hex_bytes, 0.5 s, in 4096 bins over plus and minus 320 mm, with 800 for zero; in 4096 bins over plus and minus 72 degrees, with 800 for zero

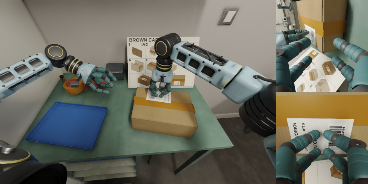R 99 382 372, 0 100 0, -99 0 16, 4, tips 19 -10 131, 19 10 131, -19 10 131, -19 -10 131. L -121 332 363, 83 54 -14, -53 84 9, 36, tips 19 26 131, 19 -26 131, -19 -26 131, -19 26 131. Base. Head 18 46. Camera 509, 0 72 70, 100 0 0

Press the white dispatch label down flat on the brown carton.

807841855800800800F648008008008008008008008008008008008008047FF7FF800800800AD2800800800800800800800800800800800800800800800800800
